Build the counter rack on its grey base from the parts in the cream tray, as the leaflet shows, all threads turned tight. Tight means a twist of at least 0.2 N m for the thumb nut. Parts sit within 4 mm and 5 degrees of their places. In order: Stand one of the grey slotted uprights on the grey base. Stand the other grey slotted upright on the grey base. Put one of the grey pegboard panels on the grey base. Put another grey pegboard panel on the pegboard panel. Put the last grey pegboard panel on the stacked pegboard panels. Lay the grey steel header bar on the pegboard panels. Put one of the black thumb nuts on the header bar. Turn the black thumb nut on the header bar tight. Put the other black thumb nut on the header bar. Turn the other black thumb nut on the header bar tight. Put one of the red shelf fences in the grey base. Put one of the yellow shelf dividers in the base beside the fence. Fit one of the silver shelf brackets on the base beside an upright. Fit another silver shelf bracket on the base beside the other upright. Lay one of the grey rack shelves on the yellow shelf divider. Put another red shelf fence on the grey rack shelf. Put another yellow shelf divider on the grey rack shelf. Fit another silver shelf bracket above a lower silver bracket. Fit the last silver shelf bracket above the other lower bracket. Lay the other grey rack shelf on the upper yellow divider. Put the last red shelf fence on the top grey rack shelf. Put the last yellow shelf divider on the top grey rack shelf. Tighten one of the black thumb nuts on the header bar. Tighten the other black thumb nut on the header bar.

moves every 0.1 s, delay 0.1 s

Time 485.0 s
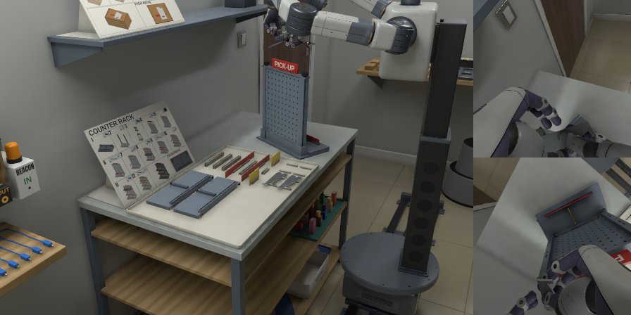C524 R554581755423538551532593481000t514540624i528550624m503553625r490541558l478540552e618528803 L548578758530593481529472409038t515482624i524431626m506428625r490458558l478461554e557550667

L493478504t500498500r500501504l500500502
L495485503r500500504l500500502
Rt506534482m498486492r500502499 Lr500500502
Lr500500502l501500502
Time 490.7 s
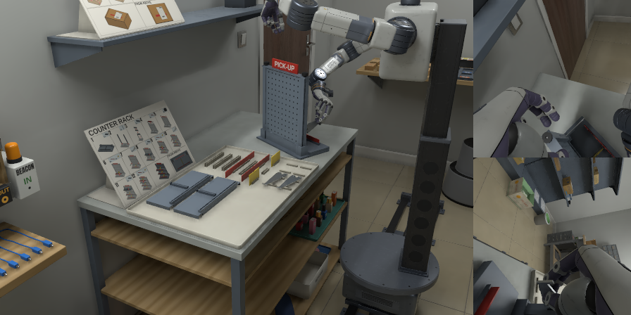C524 R587664723458580456556485419000t514541624i525551625m508555625r490543556l480538554e639608824 L546571759530593481529472409040t515481624i524426625m506426625r490459566l479461560e558546671

R496500498
R497500499
R498500500
R499500501500501500500
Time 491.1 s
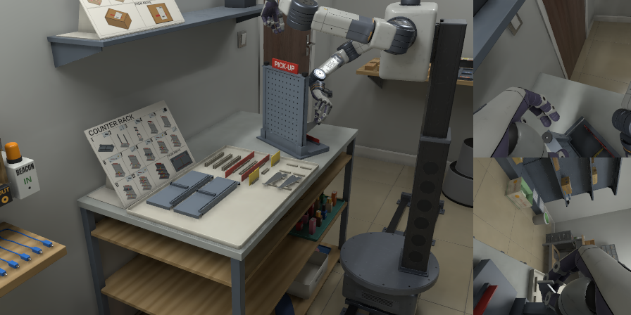C524 R586664723459580456556484419000t514541624i525551625m508555625r490543556l480538554e639608824 L546571759530593481529472409040t515481624i524426625m506426625r490459566l479461560e558546671

R500500499500504500500
R502500496500506500500
R502500495500507500500
R502500496500506500500
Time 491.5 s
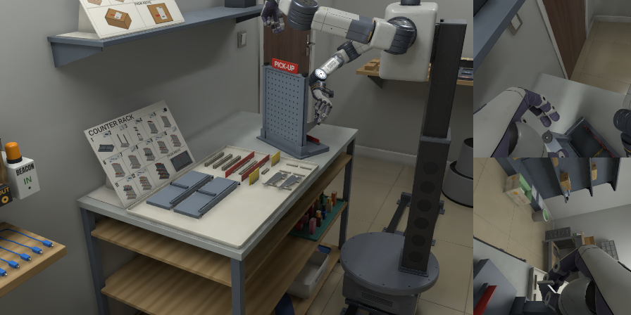C524 R586664722457580458552484416000t514541624i525550625m508555625r490543556l480538554e639608824 L546571759530593481529472409040t515481624i524426625m506426625r490459566l479461560e558546671

R502500496500506500500
R502500496500506500500
R501500495500505500500
R501500496500505500500
